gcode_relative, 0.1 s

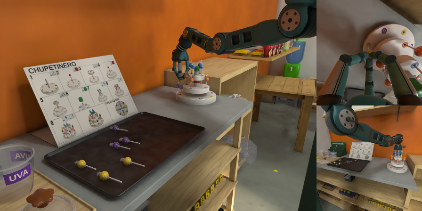R 730 -56 933, -3 -5 -100, -96 -27 5, 5, tips 0 -12 152, 8 5 152, -9 5 152. Base. Camera -341 796 1237, 79 -51 -33, -55 -84 -1

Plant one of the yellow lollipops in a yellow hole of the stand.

G91 G1 X0.0 Y-0.1 Z-2.3 A0.0 B0.0 C0.0 S0.0
